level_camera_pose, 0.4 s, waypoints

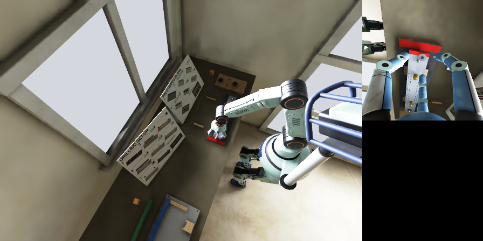R 204 1143 515, 1 100 0, -72 1 69, 65, tips 0 -42 152, 35 20 152, -35 20 151. Base. Camera 1238, -3 88 47, 100 3 0
R551786379501600500428501569065t500500500i500500500m500500500 B500500500

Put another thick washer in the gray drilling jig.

R551786379501600500428501569142t500458494i536520495m464521495
